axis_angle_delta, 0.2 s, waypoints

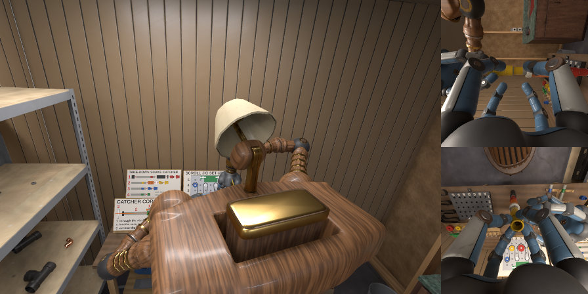R 409 -92 412, -2 4 -100, 87 49 0, 19, tips 0 -20 177, 25 -8 180, 10 19 178, -13 6 175. L 425 -44 351, -50 -86 0, -61 36 -70, 58, tips 0 39 179, 39 0 179, 0 -39 179, -39 0 179. Base. Camera -453 298 1127, 86 -33 -39, -33 -94 5

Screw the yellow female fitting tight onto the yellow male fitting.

right position: 0.0 0.0 -0.1; rotation: -0.75 -0.66 0.00 0.5; gripper: 0.4; thumb: 0.0 1.4 -0.8; index: -2.5 0.5 -1.4; middle: -0.5 -2.2 -1.3; ring: 1.6 -0.2 -1.0
left position: 0.5 0.8 -0.1; gripper: 5.3; thumb: 0.0 -0.4 0.0; index: -0.4 0.0 0.0; middle: 0.0 0.5 0.0; ring: 0.4 0.0 0.0
base: 0.0 0.0 0.0
